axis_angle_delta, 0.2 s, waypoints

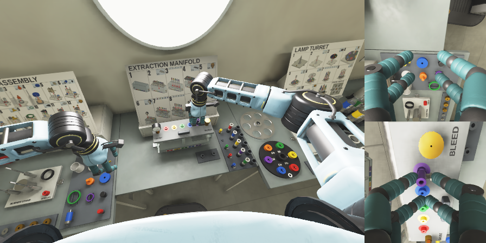R 500 -101 170, -1 3 -100, -100 -9 1, 16, tips 19 -16 131, 19 16 131, -19 6 128, -19 -6 128. L 317 244 220, 0 0 -100, -99 -12 0, 32, tips 19 24 131, 19 -24 131, -19 -24 131, -19 23 131. Base. Head -5 55. Camera 126 -5 718, 57 -5 -82, -9 -100 0

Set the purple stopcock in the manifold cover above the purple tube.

right position: 0.0 0.0 0.0; rotation: -0.86 -0.28 0.42 0.1; gripper: 0.1; thumb: 0.0 0.9 -0.3; index: 0.0 -1.6 -0.6; middle: 0.0 -0.7 -0.3; ring: 0.0 0.7 -0.3
left position: 0.0 0.0 0.0; gripper: 3.2; thumb: 0.0 0.0 0.0; index: 0.0 0.0 0.0; middle: 0.0 0.0 0.0; ring: 0.0 0.0 0.0
base: 0.0 0.0 0.0
head: -0.2 -0.1
